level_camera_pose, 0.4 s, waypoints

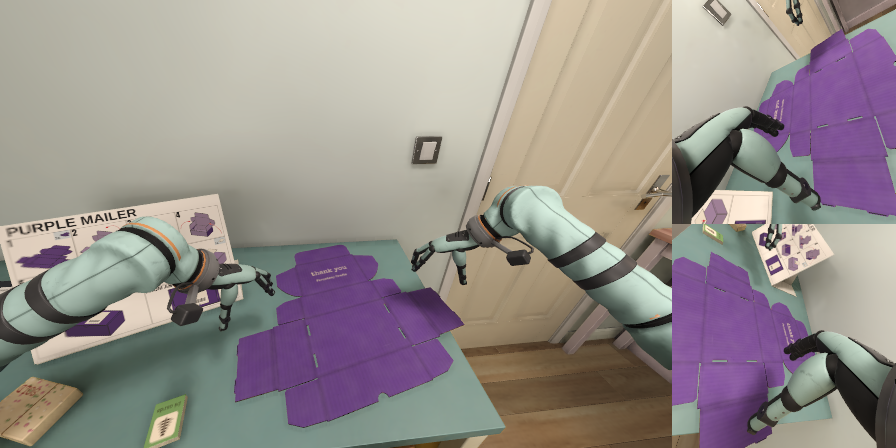R 225 344 374, 0 100 0, -89 0 46, 81, tips 13 -10 103, 18 89 104, 3 90 105. L -165 343 286, 0 100 0, -60 0 -80, 81, tips 13 10 103, 18 -89 104, 3 -90 105. Base. Head 0 20. Camera 502, 0 50 87, 100 0 0
R556586344500600500411500546081t500500500i500500500m500500500 L459586321500600500440500420081t500500500i500500500m500500500 B500500500 E500500

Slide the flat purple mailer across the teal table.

R556586343500600500411500546081 B548454543
